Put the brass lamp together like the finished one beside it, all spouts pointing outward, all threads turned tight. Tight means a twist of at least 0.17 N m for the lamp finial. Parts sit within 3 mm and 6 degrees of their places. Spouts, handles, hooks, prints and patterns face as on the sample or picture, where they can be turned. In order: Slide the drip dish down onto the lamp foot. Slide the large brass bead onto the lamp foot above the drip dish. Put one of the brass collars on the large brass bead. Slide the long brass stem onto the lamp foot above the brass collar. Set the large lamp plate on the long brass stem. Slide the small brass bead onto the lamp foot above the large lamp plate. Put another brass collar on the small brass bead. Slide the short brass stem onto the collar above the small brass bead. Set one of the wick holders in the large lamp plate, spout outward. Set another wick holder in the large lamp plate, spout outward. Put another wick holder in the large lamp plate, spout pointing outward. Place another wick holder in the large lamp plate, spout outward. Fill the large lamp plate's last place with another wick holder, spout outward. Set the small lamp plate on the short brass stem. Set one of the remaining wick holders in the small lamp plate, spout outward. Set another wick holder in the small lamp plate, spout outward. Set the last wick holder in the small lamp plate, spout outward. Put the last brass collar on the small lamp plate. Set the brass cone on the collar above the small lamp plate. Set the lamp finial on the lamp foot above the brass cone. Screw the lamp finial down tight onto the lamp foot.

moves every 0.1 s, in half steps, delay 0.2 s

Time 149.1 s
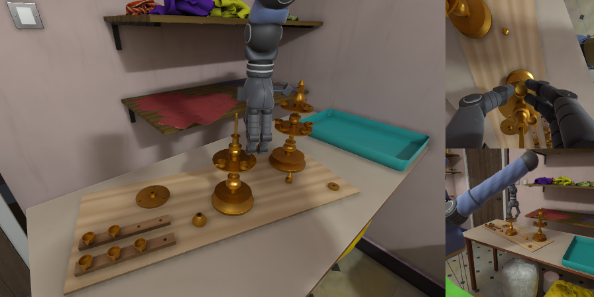C529 R524571381501600500512500401018t500479677i515519679m485519678e626449374

R499506498
R499504498
hold
hold
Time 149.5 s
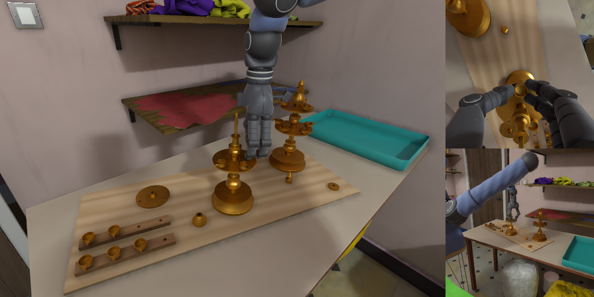C529 R524574381501600500512500401018t500479677i515519679m485519678e626450374

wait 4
R501496496
hold
hold
R499498496
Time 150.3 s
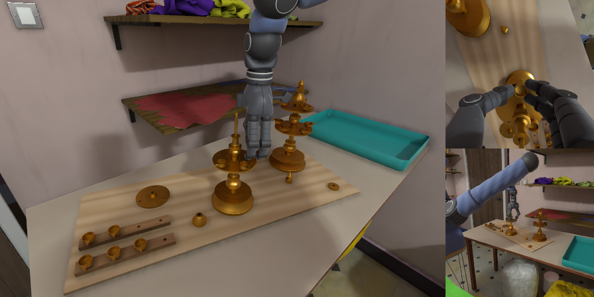C529 R524574381500600500512500401018t500479677i515519679m485519678e626450374

hold
R499500496e503514509
R499504498e505524515
R499504498
hold
